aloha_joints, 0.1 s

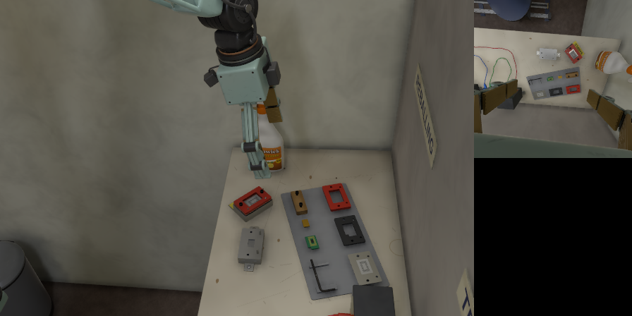R joints -50 27 101 -13 46 61, 561 561 310, 19 -1 -98, 3 100 -1, 176. Torso joints 164. Camera 691 -275 1059, -18 72 -67, 98 16 -9
[-0.881, 0.474, 1.768, -0.219, 0.799, 1.056, 1.00, 0.164]

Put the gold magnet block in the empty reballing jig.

[-0.909, 0.480, 1.806, -0.446, 0.704, 1.278, 1.00, 0.164]
